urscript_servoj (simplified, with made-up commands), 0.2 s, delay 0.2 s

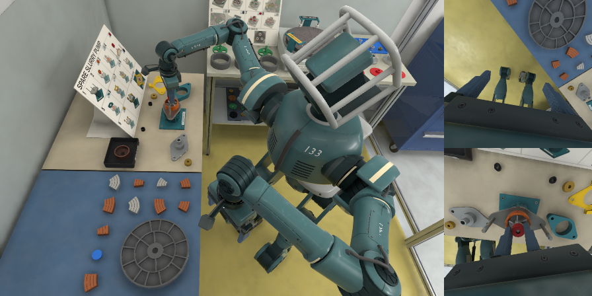R joints 65 118 -62 116 -78 90 -164, 237 -528 131, 0 0 -100, -26 -97 0, 25. L joints 111 23 -83 95 -69 103 -104, 413 56 247, 0 0 -100, 0 -100 0, 110. Torso joints 299. Base. Camera 627 235 889, -42 -45 -79, -79 61 8
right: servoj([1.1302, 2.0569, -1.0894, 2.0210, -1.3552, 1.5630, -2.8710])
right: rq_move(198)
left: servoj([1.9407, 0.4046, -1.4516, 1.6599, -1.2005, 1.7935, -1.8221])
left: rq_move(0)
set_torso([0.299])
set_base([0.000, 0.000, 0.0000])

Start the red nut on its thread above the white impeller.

right: servoj([1.0825, 2.0675, -1.0677, 2.0193, -1.3387, 1.5364, -2.1156])
right: rq_move(255)
left: servoj([1.9418, 0.4031, -1.4510, 1.6569, -1.1995, 1.7954, -1.8230])
set_torso([0.298])
set_base([0.000, 0.000, -0.0003])
